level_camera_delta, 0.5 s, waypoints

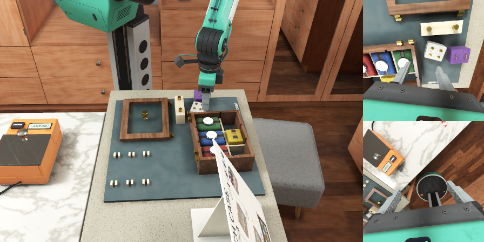R -576 449 924, 0 100 0, -84 0 54, 110. L 91 687 890, 0 100 0, 18 0 98, 61. Base. Camera 796, 1 66 75, 100 -1 0

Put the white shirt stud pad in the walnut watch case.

R500500500500500500500 L476510534500510500500 B500500500
